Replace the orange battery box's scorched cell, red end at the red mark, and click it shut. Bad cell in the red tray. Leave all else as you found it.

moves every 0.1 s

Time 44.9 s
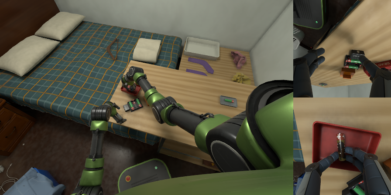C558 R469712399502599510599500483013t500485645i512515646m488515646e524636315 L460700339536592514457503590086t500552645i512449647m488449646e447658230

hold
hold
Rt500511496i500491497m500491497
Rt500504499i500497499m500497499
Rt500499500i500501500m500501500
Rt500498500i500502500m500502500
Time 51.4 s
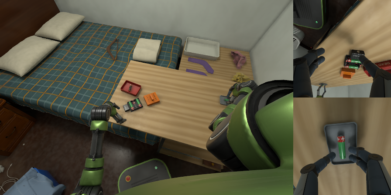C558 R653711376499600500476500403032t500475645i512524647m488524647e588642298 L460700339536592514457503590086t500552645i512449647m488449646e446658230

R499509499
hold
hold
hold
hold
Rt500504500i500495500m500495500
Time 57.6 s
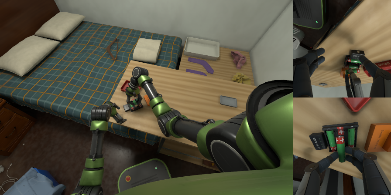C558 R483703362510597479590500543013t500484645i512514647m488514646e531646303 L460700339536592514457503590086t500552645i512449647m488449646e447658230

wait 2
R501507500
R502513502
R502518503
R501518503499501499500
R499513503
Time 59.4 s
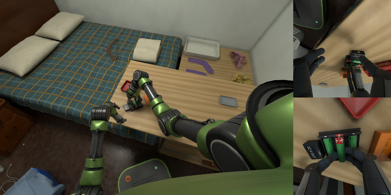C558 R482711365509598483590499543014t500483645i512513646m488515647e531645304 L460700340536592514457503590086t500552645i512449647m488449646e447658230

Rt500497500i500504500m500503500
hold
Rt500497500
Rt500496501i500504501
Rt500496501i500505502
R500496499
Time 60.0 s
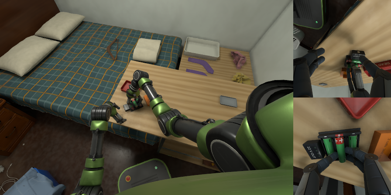C558 R482711365509598483590499543017t500482644i512514645m488517647e531645304 L460700340536592514457503590086t500552645i512449647m488449646e447658230

R500491499t500495501i500506502
R499487499499500500500t500495501i500506502
R499486499i500505501
R499489499499499499500t500502500i500502500m500502500
Ri500500499
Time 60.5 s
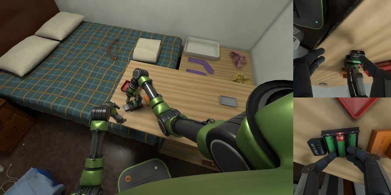C558 R482707364509598482590500543025t500477645i512520647m488518647e531645304 L460700339536592514457503590086t500552645i512449647m488449646e447658230

Rt500502500
R500499499
hold
hold
Rt500504500i500495500m500495500
hold
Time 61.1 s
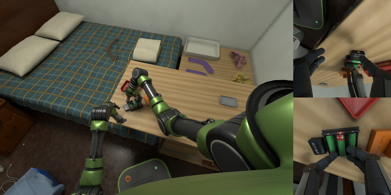C558 R482706364510598482590499543019t500481645i512518646m488517647e530645305 L460700339536592514457503590086t500552645i512449647m488449646e447658230

Rt500504500m500495500
Rt500504500i500495500m500494500
Rt500504500i500495500m500495500
Rt500504500i500495500m500496500
Rt500502500i500499500m500499500
Rt500509497i500493498m500492497
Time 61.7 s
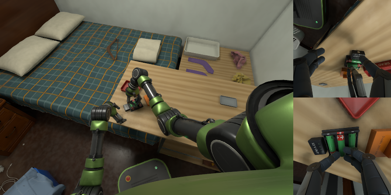C558 R482706364510598482590499543006t500487645i512511647m488510647e530645305 L460700339536592514457503590086t500552645i512449647m488449646e447658230

Rt500502500i500499500m500499500
Rt500508497i500493497m500493497
Rt500497502i500501501m500502501
Rt500498502i500502501m500503501
R500501500501500501500t500496502
R500503501503500503500
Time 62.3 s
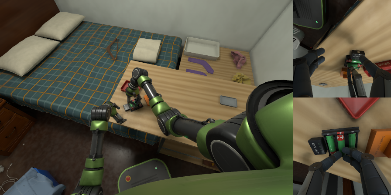C558 R482706364510598482590499543002t500490646i512509646m488509646e530645305 L460700339536592514457503590086t500552645i512449647m488449646e447658230

R499505501505500503500
R500507500505500503500
R500507500504500503500
R500507500503500502500
R500507499503500502500
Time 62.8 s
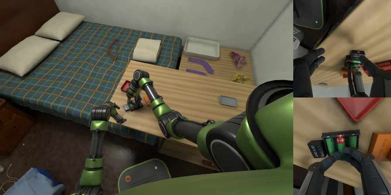C558 R482709365506599487590501544004t500489645i512510647m488510647e532647302 L460700339536592514457503590086t500552645i512449647m488449646e447658230

R500508499504500502500
R500509498506500503500
R501510498507500503500i500499500
R501512498507500503500m500499500
R501513498507500503500i500498500
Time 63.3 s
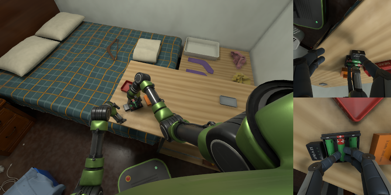C558 R481711366502600495590500543004t500489645i512511647m488511647e533649299 L460700340536592514457503590086t500552645i512449647m488449646e447658231

R500512498
R500511498503500501500t500501500
Rt500505498i500496498m500495498
R500511499
Ri500496499
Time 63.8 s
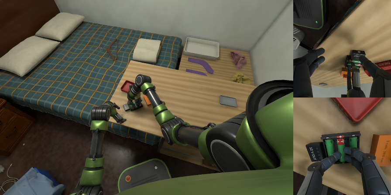C558 R481711366500600500590500544004t500490644i512511646m488511646e534650297 L460700340536592514457503590086t500552645i512449647m488449646e446658231

Rm500495499
Rt500503499i500497499m500496499
R500506499t500501500i500499500m500499500
R500500499t500499500i500501500m500501500
R500491499t500498500i500502500m500502500
R502481500t500496500i500504500m500504500
R511468504500501501500t500495500i500505500m500505500
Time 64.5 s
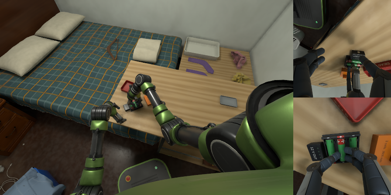C558 R482709365500600500590500544008t500488644i512513646m488513646e535650295 L460700340536592514457503590086t500552645i512449647m488449646e447658230

R524460508t500487501i500512501m500512501
R543467516500503500500t500484501i500515501m500515501
R558479523500503500500t500486501
R566491527500504500500
R565496527500504500500
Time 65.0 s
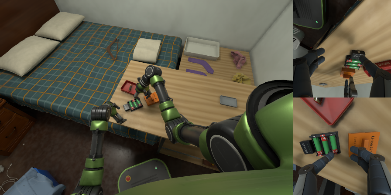C558 R498698372499600500591501540041t500470645i512529647m488528647e540650297 L460700340536592514457503590086t500552645i512449647m488449646e447658230

R550502520
R532506512500502499500
R515507505
hold
hold
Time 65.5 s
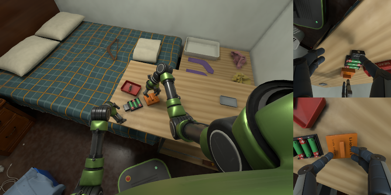C558 R512700378499600500593501538043t500469645i512530647m488529647e544650300 L460700339536592514457503590086t500552645i512449647m488449646e447658230

hold
hold
R500504499t500505500i500495500m500494500
R500509499
R500514499i500495500
R500516499t500505500i500495500m500494500
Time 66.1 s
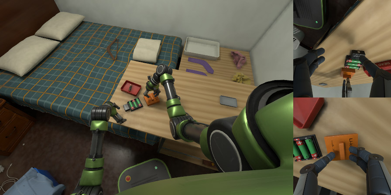C558 R512703378500600500593500538033t500474645i512525647m488524647e544650300 L460700339536592514457503590086t500552645i512449647m488449646e447658230

R500515499t500505500i500495500m500494500
R500513499i500495500m500494500
R500508499t500505500i500495500m500494500
R500504499t500505500i500495500m500494500
Ri500495500m500494500
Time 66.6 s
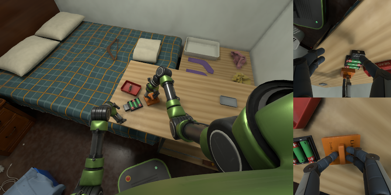C558 R512707378500600500593500538018t500481645i512518647m488515647e544650300 L460700339536592514457503590086t500552645i512449647m488449646e447658230

Rt500505500i500495500m500494500
Rt500505500i500495500m500494500
Ri500495500m500494500
Rt500499500i500494500m500499499
Rt500508497i500494498m500492497
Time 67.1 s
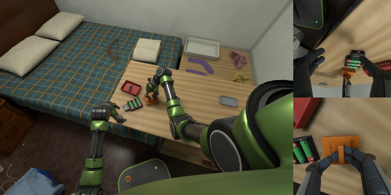C558 R512707378500600500593500538012t500483646i512512647m488511647e544650300 L460700339536592514457503590086t500552645i512449647m488449646e447658230

Rt500524488i500483492m500481491
Rt500537477i500474485m500471484
R500496499t500539473i500471482m500468481
R500489499t500537474i500470482
R497480498500499500500
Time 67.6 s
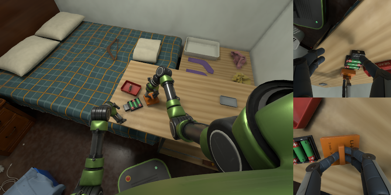C558 R512706378500600500593500538007t500487644i512511646m488511647e544650300 L460700339536592514457503590086t500552645i512449647m488449646e447658230

R493472496t500536476m500467480
R481472492501498500500t500535476
R467480487
R454490482500497500500
R447496480
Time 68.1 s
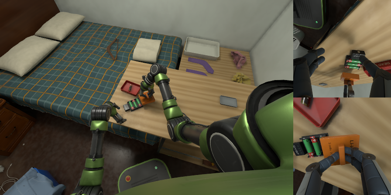C558 R501698374500600500592500540007t500487644i512511646m488511647e541650298 L460700339536592514457503590086t500552645i512449647m488449646e447658230

R445499479500497500500
R446499479500497500500
R454501482500497500500
R466504487
R480505492
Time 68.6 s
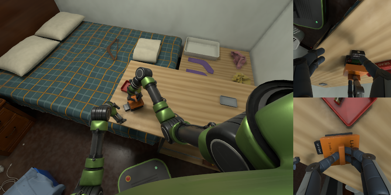C558 R482699367501600500590499544007t500487644i512511646m488511647e535650297 L460700339536592514457503590086t500552645i512449647m488449646e447658230

R491504496
hold
hold
hold
R501502502498498497500
R502505505495497493500t500535477i500469481
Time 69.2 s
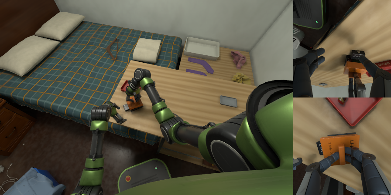C558 R481700367501600500590499544007t500487644i512511646m488511647e534649297 L460700339536592514457503590086t500552645i512449647m488449646e447658230

R502507505495497493500
R501508502
R500506498
R500503496
R500501495502500500500
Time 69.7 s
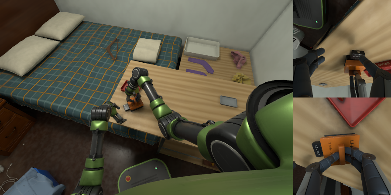C558 R481703367507600495589496546007t500487644i512511646m488511647e532647301 L460700339536592514457503590086t500552645i512449647m488449646e447658230

R500502496503500499500
R500505497506500499500
R500507497507500498500
R500506498506500499500
hold
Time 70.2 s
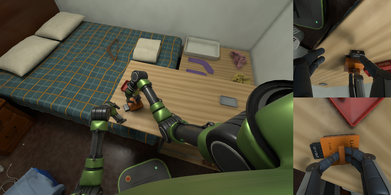C558 R481705367509600502588491546007t500487644i512511646m488511647e532649297 L460700339536592514457503590086t500552645i512449647m488449646e447658230

hold
hold
R500503499
R500506499t500534478m500466479
R500510499
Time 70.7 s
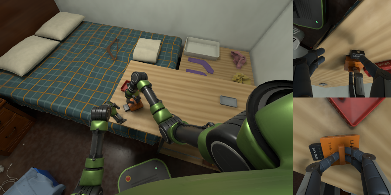C558 R481706367509600503588491546007t500487644i512511646m488511647e532649297 L460700339536592514457503590086t500552645i512449647m488449646e447658230

R500511499
R501512499
R501514499
R501515499t500535476i500470483m500467481
hold
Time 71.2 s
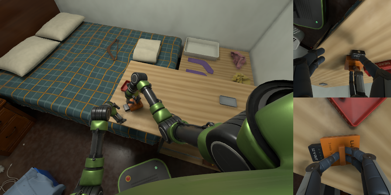C558 R480707368508600504588491546007t500488643i512512646m488511647e532649299 L460700340536592514457503590086t500552645i512449647m488449646e446658232

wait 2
R501508500
R501503499500500500500
R501498499
R501494499
R500493499500500501500
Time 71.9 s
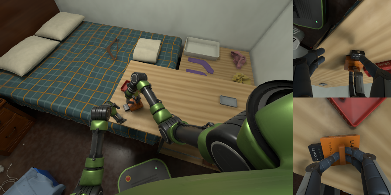C558 R481707367509600504588490546007t500488643i512512646m488511647e532649297 L460700340536592514457503590086t500552645i512449647m488449646e447658230

hold
hold
hold
hold
hold
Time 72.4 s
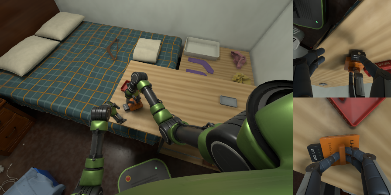C558 R481706367508600504588491546007t500488643i512512646m488512647e533649296 L460700339536592514457503590086t500552645i512449647m488449646e447658230

hold
R500502499
R501504499
hold
hold
hold
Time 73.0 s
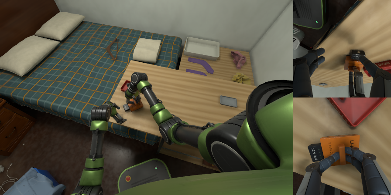C558 R481707367508600504588491546007t500488643i512512646m488511647e533649296 L460700339536592514457503590086t500552645i512449647m488449646e447658230

hold
R500500499
Rt500519491i500483493m500482492
Rt500500499i500499500m500499500
Rt500499500i500501500m500501500
Rt500498500i500503500m500503500
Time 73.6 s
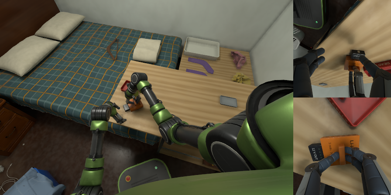C558 R481707367508600504588491546011t500485644i512514647m488513647e532649296 L460700339536592514457503590086t500552645i512449647m488449646e447658230

Rt500498500i500504500m500503500
Rm500503500
Rt500498500
Ri500502499m500504499
Rt500499501i500502500
Rt500498502
R500496499i500501500
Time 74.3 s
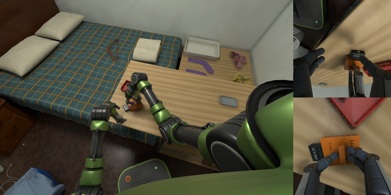C558 R481707367508600504589491546020t500482645i512519647m488519646e533649296 L460700339536592514457503590086t500552645i512449647m488449646e447658230

R500490499t500498501
R504482502
R510476508
R522475519499500501500
R536478531499500502500
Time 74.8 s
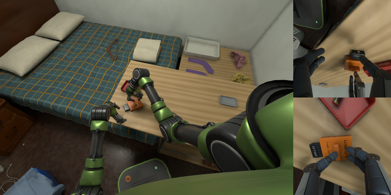C558 R485699370508600504588492546022t500480645i512519646m488519646e533649298 L460700339536592514457503590086t500552645i512449647m488449646e447658230

R548483541498501503500
R555486547499501503500
R557487549499501503500 L501500504
R558486550499501503500 L502501511
R556486548499501503500 L503502525500499500500
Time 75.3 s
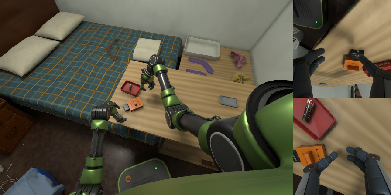C558 R506694390503600502589497545022t500480645i512519646m488519646e539643311 L460700341536592514457503590086t500552645i512449647m488449646e447658231

R553487546499501503500 L505503541
R544490538499501502500 L506504547
R533492528 L505503542500499500500
R520494516500500501500 L504502528
R510496507 L501500514
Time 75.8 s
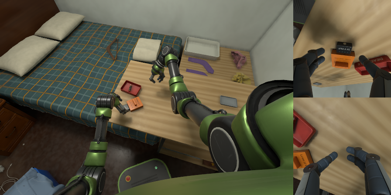C558 R521691402500600500590500544022t500480645i512519646m488519646e545634323 L462702357536592514456504590086t500552645i512449647m488449646e447656246

hold
R500498499
hold
hold
hold
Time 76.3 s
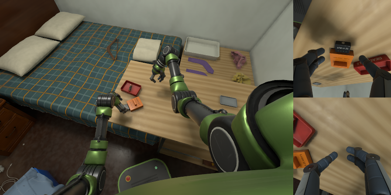C558 R521690403500600500590500544022t500480645i512519646m488519646e545633324 L462702358536592514456504590086t500552645i512449647m488449646e447655248

L500499499
hold
R499499498
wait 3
L501505500t500496500i500504500m500505500
L503512500t500495500i500505500m500506500
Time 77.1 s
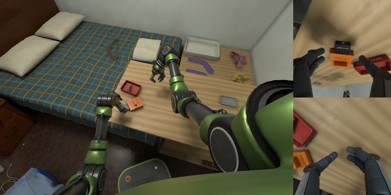C558 R521690403500600500590500544022t500480645i512519646m488519646e545633324 L462702358536592514456504590085t500551645i512450647m488449646e447655248

L504522501500501500500t500495500i500505500m500506500
L505528501t500495500i500505500m500506500
L504527501500501499500t500495500i500505500m500506500
L503521501t500495500i500505500m500506500
L501513500t500495500i500505500m500505500
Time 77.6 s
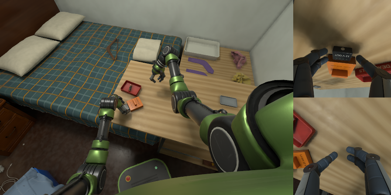C558 R521690403500600500590500544022t500480645i512519646m488519646e545633324 L464711359537592513457504590068t500543645i512457647m488459646e448655249

L500506499500500500500t500495500i500505500m500505500
Lt500495500i500505500m500505500
Lt500495500i500505500m500505500
L500499499t500495500i500505500m500505500
Lt500495500i500505500m500505500
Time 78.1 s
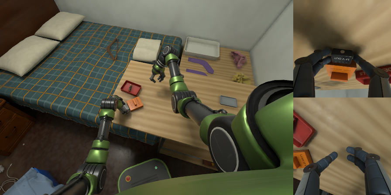C558 R521690403500600500590500544022t500480645i512519646m488519646e545633324 L464713359537592513457504590054t500536645i512464647m488465646e448655249

Lt500495500i500505500m500505500
Lt500495500i500505500m500505500
Lt500495500i500505500m500499500
Lt500499500i500501500m500500501
Lt500484495i500512497m500513497
Lt500469487i500525492m500526492
Lt500458479i500534487m500535487
Lt500460480
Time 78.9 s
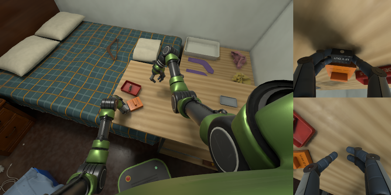C558 R521690403500600500590500544022t500480645i512519646m488519646e545633324 L464713359537592513457505590043t500529644i512469646m488469646e448655249

Li500535487m500535487
hold
L499498499
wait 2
L500491499
L500483499
L500473499
L502467497
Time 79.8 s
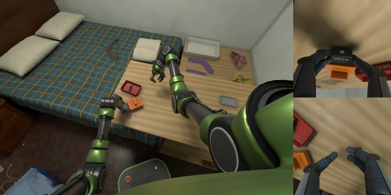C558 R521690403500600500590500544022t500480645i512519646m488519646e545633324 L464709359537592513457504590043t500529644i512469646m488469646e448655249

L512467491501497500500
L526471483501494499500
L542481474501490499500
L553489467500487499500
L560496463500486500500
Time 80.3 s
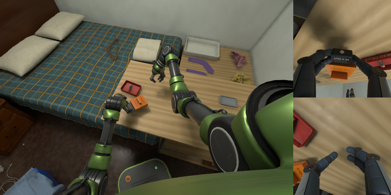C558 R521690403500600500590500544022t500480645i512519646m488519646e545633324 L475699352535592517449504586043t500529644i512469646m488469646e450656242

L562498462500485500500
L562499462501485499500
L562499462501485499500
L562499461500485499500
L561500462500486499500
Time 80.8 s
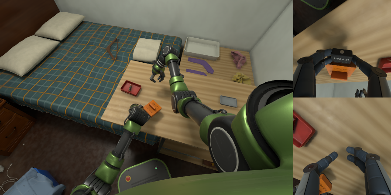C558 R521690403500600500590500544022t500480645i512519646m488519646e545633324 L500699337530592524432503573043t500529644i512469646m488469646e453657236

L553508467500488499500
L541517474500491499500
L525527484500494499500
L511532492
L503529497
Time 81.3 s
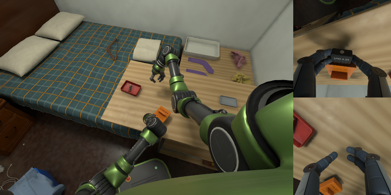C558 R521690403500600500590500544022t500480645i512519646m488519646e545633324 L516707328527592528423503564043t500529644i512469646m488469646e457657237

L500522498
L499512499
L499506498
hold
Lt500462482m500536486
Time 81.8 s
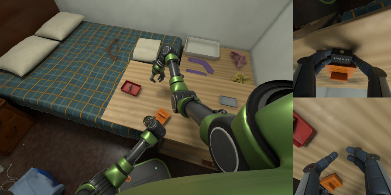C558 R521690403500600500590500544022t500480645i512519646m488519646e545633324 L516713328527592528423504563043t500529644i512469646m488469646e457657237

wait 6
L500500499t500479493i500519495m500519495
Lt500499500i500501500m500501500
Lt500501500i500499500m500499500
Lt500502500i500497500m500497500
Lt500502500i500496500m500496500
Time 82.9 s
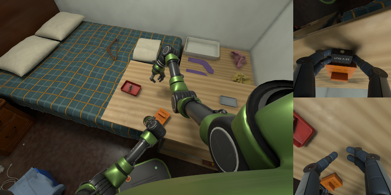C558 R521690403500600500590500544022t500480645i512519646m488519646e545633324 L517713328528592528423504564049t500532645i512467646m488466646e457657237

Lt500508500i500492500m500492500
Lt500516500i500488500m500488500
Lt500513501
hold
hold
hold
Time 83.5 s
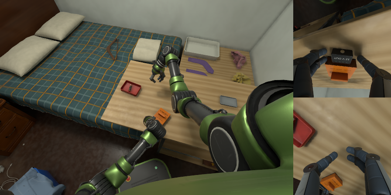C558 R521690403500600500590500544022t500480645i512519646m488519646e545633324 L517713328528592528423504564076t500547646i512454646m488454646e457657237

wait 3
L499497499
L498492498
L496482495
L494472492
L491463489
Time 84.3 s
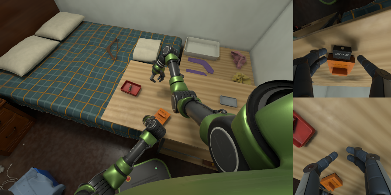C558 R521691403500600500590500544022t500480645i512519646m488519646e545633324 L515707326527592528423504564076t500547646i512454646m488454646e456657236

L489458486
L488461485
L490470487
L494481491
hold
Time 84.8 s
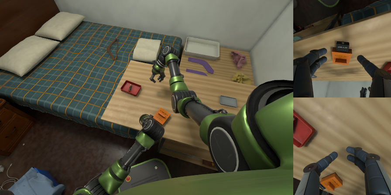C558 R521690403500600500590500544022t500480645i512519646m488519646e545633325 L512695322528592528423504564076t500547646i512454646m488454646e453658232

L498496498
hold
L499499499
hold
hold
